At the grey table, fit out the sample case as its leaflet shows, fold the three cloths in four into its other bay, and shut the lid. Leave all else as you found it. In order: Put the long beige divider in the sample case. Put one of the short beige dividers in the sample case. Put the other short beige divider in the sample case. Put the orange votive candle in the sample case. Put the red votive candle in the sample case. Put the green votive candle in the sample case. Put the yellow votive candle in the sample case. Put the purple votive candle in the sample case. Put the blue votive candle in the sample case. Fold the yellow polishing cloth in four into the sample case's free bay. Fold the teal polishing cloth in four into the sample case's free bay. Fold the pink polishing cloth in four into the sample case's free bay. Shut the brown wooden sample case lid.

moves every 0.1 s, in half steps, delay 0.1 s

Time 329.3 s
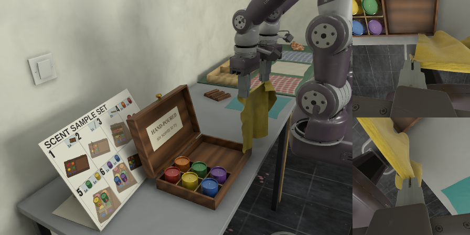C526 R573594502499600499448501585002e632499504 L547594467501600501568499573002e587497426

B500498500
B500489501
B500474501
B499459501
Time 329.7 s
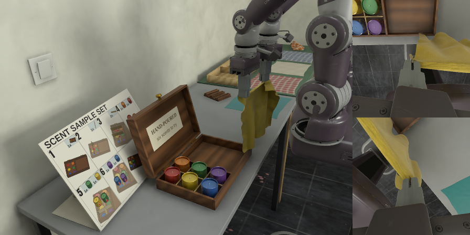C526 R573594503499600499448500585002e634499508 L548594468501600501568498574002e590497430

B499448502
B499441503
B500439503
B500442502
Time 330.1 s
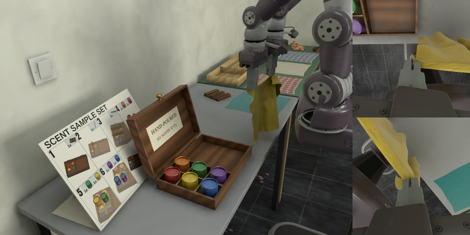C526 R586594523499600499447501585002e646499528 L561594488501600501567499574002e603497449

B499449502
B499460501
B500473501
hold
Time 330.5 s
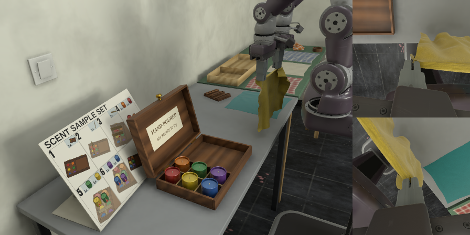C526 R596594539499600498447501585002e654499541 L571594503500600500567499574002e611497462

R497500495503500497500
hold
hold
hold
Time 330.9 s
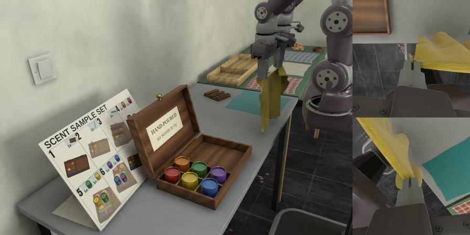C526 R596594540499600499447501585002e655499543 L571594504501600501567499574002e612497464

hold
hold
hold
hold
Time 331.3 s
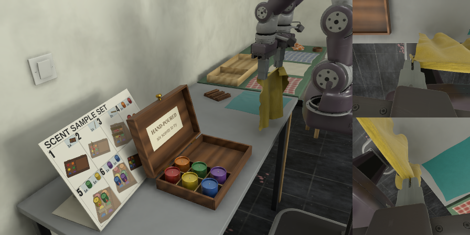C526 R597594540499600498447501585002e655499543 L572594505501600501567499574002e612497464

hold
hold
R502498500500500500500 L502498500500500500500
hold
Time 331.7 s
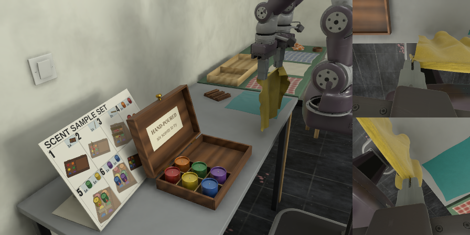C526 R597594540499600498447501585002e656499543 L572594505501600501567499574002e612497464

hold
L498500498
hold
hold
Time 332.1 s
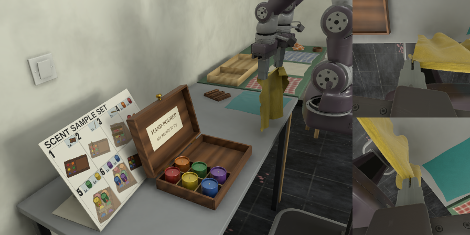C526 R597594540499600498447501585002e656499543 L572594505501600502567498574002e612497464

hold
hold
hold
hold
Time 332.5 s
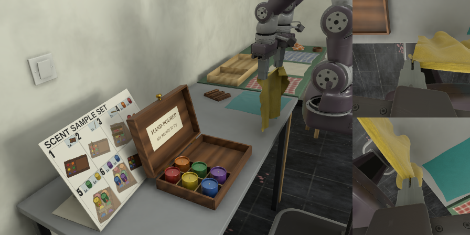C526 R597594540499600498447501585002e656499543 L572594505501600502567498574002e612497464

hold
hold
hold
hold
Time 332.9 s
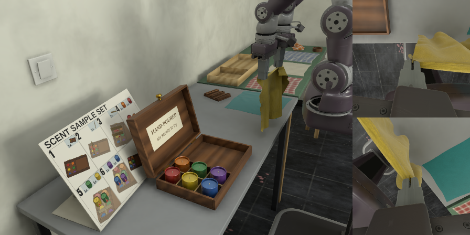C526 R597594540499600498447501585002e656499543 L572594505501600502567498574002e612497464

hold
hold
hold
hold
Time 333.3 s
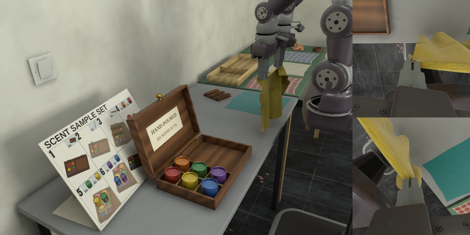C526 R597594540499600498447501585002e656499543 L572594505501600502567498574002e612497464

hold
hold
hold
hold
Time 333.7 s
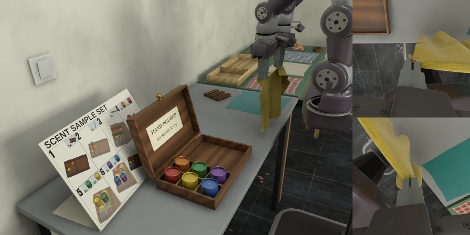C526 R597594540499600498447501585002e656499543 L572594505501600502567498574002e612497464

hold
hold
hold
hold
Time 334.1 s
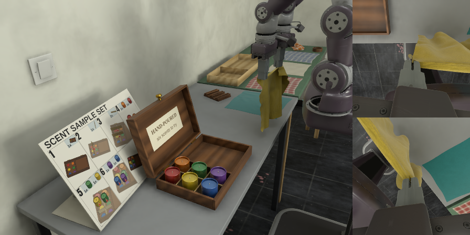C526 R597594540499600498447501585002e656499543 L572594505501600502567498574002e612497464

hold
R502514502 L502512500
R501528506 L502526502
R484538515 L485536513
R466540525 L466538525
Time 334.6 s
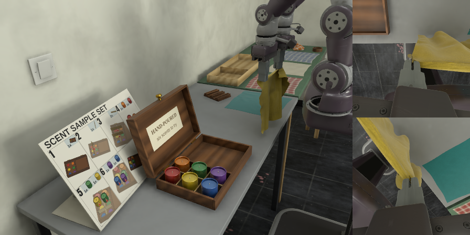C526 R597597540499600498447501585002e654499543 L573596505501600501567498574002e611497466

R454540533 L452540531
R449542536 L448540532
R452548533502498500500 L452546531
R459552530 L457552528
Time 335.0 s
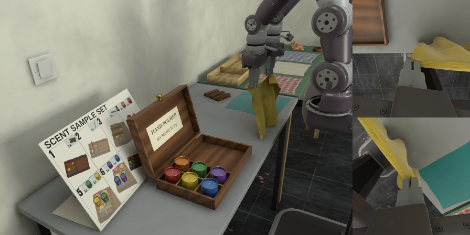C526 R587606547500600498447502585002e637503545 L563606512501600501567498574002e597500479

R461554528 L460554526
R461556528 L460554526
R461556528 L459556528
R462556526 L460556526
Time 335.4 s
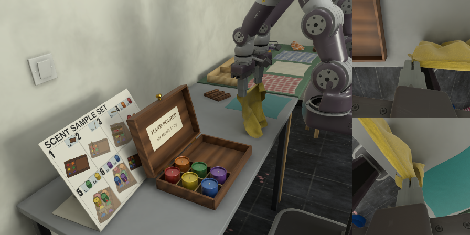C526 R579616552500600498446502584002e627508547 L556616517502600501567498574002e588505486

R462558526 L460556526
R462558526 L460556526
R463558527 L462556525
R463558527 L462556525
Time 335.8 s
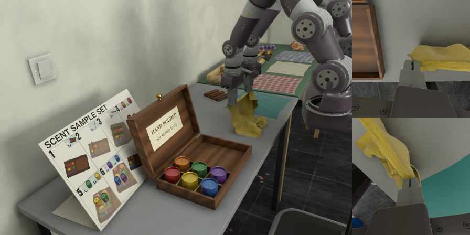C526 R571628557500600498446502584002e615516551 L547628523502600501567498574002e578514495

R463558527 L462556525
R463558527 L462556525
R463558527 L462558526
R463558527 L462558526
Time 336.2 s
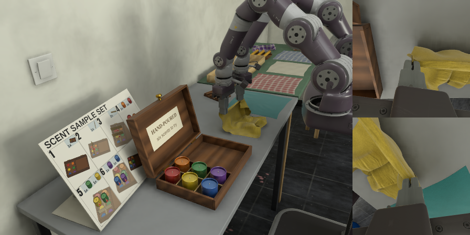C526 R563640563500600498446501584002e605527555 L539640528502600501567498574002e569524502

R463558527 L462556525
R465558527 L462554525
R468552524 L467550521
R471544520 L471544518
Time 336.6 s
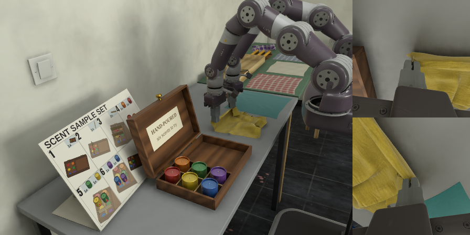C526 R555652569500600498446502584002e597539559 L531652534502600501567498574002e562537508

R478534516 L477534513
R485526511502500502513 L481524510500500502513
R490516508 L486514507
R492510507500500500519 L490506506502500502520
